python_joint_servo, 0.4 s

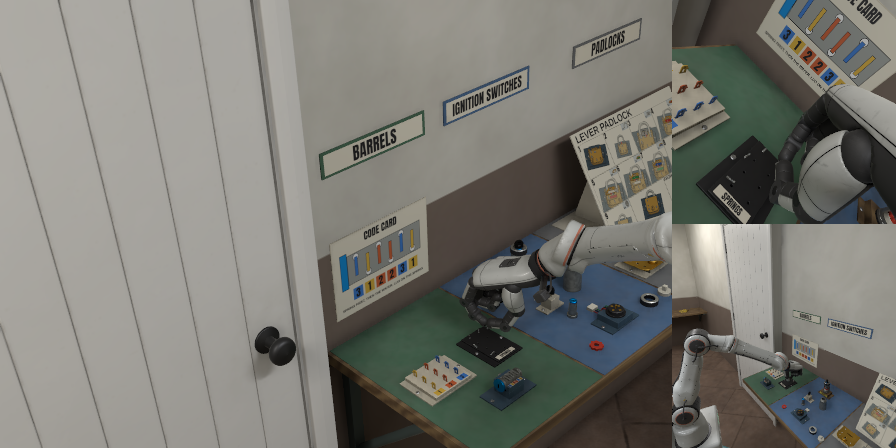R joints 5 11 109 47 34 -85, 684 64 36, 15 7 -99, 86 49 17, 0, tips 24 58 154, 26 75 157, 9 62 97, -14 59 86, -30 57 78. Torso joints 338. Base. Camera -526 939 1144, 79 -36 -49, -45 -89 -8
arm.servo_j([0.081, 0.200, 1.905, 0.812, 0.595, -1.491])
arm.gripper.move(0.000)
arm.move_thumb(0.024, 0.058, 0.154)
arm.move_index(0.026, 0.075, 0.157)
arm.move_middle(0.009, 0.062, 0.097)
arm.move_ring(-0.014, 0.059, 0.086)
arm.move_little(-0.030, 0.057, 0.078)
torso.move(0.338)
base.move(0.000, 0.000, 0.000)

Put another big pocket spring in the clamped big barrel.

arm.servo_j([0.082, 0.190, 1.894, 0.775, 0.612, -1.459])
arm.move_thumb(0.024, 0.060, 0.153)
arm.move_index(0.027, 0.074, 0.156)
arm.move_ring(-0.014, 0.059, 0.085)
arm.move_little(-0.029, 0.057, 0.077)
